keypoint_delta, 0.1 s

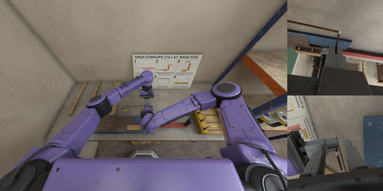R 29 589 300, 0 70 72, -1 72 -70, 42. L 22 613 334, -1 81 -59, 100 0 -1, 3. Base. Head 0 55. Camera 683, 0 82 57, 100 0 0

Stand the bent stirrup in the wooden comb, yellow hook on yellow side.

R486501498499500501499500501 L500500500496500500505500499 B500500500 E500499
